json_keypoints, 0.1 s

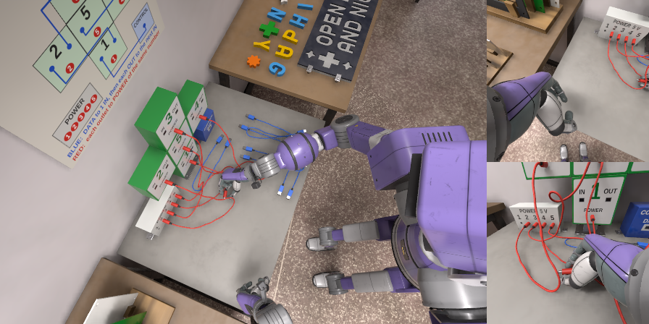R 530 -261 16, 31 48 -82, 84 -54 0, 8, tips 15 30 124, 15 64 126, 6 43 74, -10 40 66. L 448 50 125, -34 -52 -78, -84 -20 50, 12, tips 17 -28 107, 17 -66 108, 6 -44 74, -10 -40 66. Base. Camera 479 26 1094, -2 -36 -93, -100 8 -1
{"right": {"points": [492.7, -318.8, 113.6, 518.6, -253.1, 15.6, 542.3, -268.4, 15.6], "thumb": [15.0, 30.2, 124.4], "index": [15.1, 63.6, 125.7], "middle": [6.3, 43.2, 74.2], "ring": [-10.1, 40.5, 66.3]}, "left": {"points": [488.7, 111.8, 219.3, 434.1, 46.6, 133.1, 461.1, 53.1, 117.1], "thumb": [17.4, -27.9, 106.7], "index": [17.3, -66.2, 107.9], "middle": [6.3, -43.7, 74.1], "ring": [-9.9, -40.2, 66.2]}, "base": [0.0, 0.0, 0.000]}

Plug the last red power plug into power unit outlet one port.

{"right": {"points": [492.7, -318.9, 113.5, 521.3, -254.9, 15.5, 539.5, -266.7, 15.5], "thumb": [15.0, 35.2, 124.4], "index": [16.0, 57.6, 125.7], "middle": [6.3, 43.1, 74.2], "ring": [-10.1, 40.2, 66.2]}, "left": {"points": [488.7, 111.8, 219.3, 434.0, 46.6, 133.2, 461.2, 53.1, 117.1], "thumb": [17.3, -26.9, 106.7], "index": [17.5, -66.4, 108.1], "middle": [6.3, -43.8, 74.3], "ring": [-9.9, -40.2, 65.6]}}
